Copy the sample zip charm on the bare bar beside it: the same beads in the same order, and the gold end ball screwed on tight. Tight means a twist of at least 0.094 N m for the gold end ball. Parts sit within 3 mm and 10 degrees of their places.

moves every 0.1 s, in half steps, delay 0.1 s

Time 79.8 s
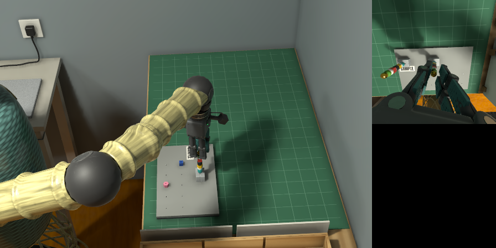C543 R497795539501600500481501402019e441711436

R500500500500396500500
R500502500500398500500
R500502500500396500500
R500500500500396500500
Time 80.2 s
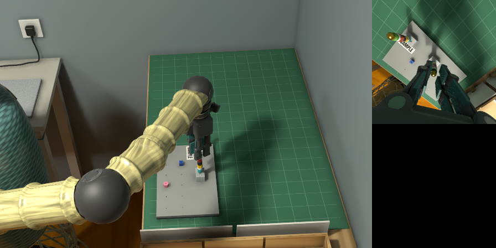C543 R497795539501600500557500418019e445721432

R498500502500398500500
R500500502500396500500
R500502500500396500500
R500500500500396500500
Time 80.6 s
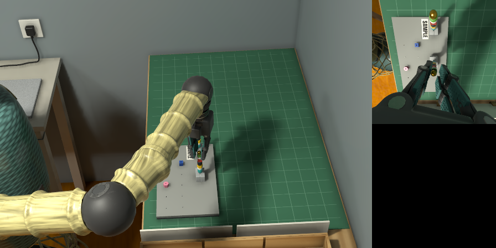C543 R497795539501600500599499484019e448729430

R500500500500398500500
R500500502500396500500
R500500500500396500500
R498500500500396500500
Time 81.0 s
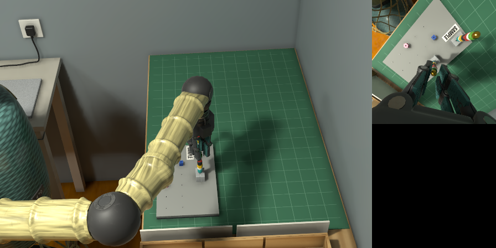C543 R497795539501600501581499559019e450736428

R498500500500398500500
R500500502500398500500
R500502500500400500500e508528502
R500500500500400500500
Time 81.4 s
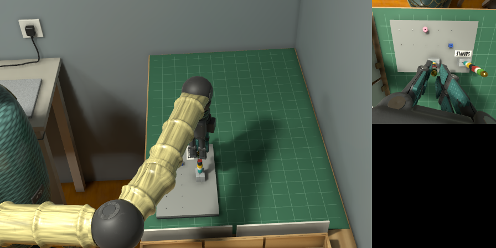C543 R497796539501600501515499599019e451741428

R500500500500400500500
R500500502498400498500
R500500502500402498500
R500500500500402500500e504524499
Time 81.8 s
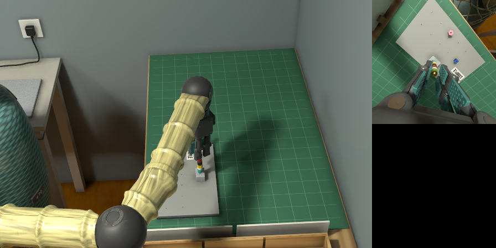C543 R497796539501600501442500582019e452746428

R500500498500430500500
R500500500500472500500
hold
hold
